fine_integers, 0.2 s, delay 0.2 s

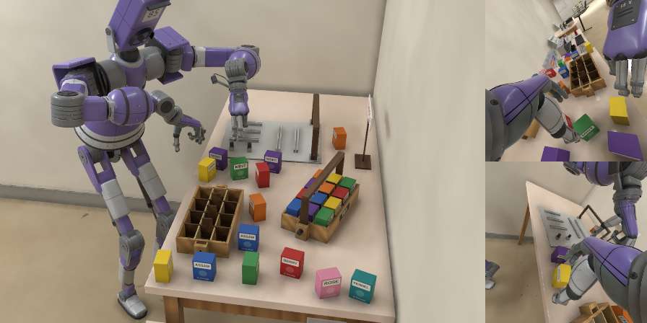R 370 10 149, 0 0 -100, 9 100 0, 74, tips 15 2 124, 24 91 125, 6 91 125, -10 40 66. L 467 149 181, 5 -6 -100, -78 62 -8, 74, tips 15 -2 125, 24 -91 126, 6 -91 125, -10 -40 66. Base. Camera 1619 -986 1064, -60 60 -53, 71 70 0
37031,1040,14854,-1353,-31361,62,7351,1488,244,12440,2376,9086,12523,609,9103,12545,-1019,4032,6627,46701,14871,18082,-13524,28074,-1173,7423,1498,-197,12460,2365,-9117,12561,612,-9124,12535,-992,-4020,6582,0,0,0

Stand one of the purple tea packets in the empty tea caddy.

37921,10756,11981,3090,-31245,51,7326,1453,252,12409,2375,9100,12522,612,9117,12547,-1018,4031,6636,41494,23590,19867,-15141,27353,-677,7440,1510,-180,12435,2366,-9134,12559,611,-9141,12536,-990,-4022,6506,1,-4,1
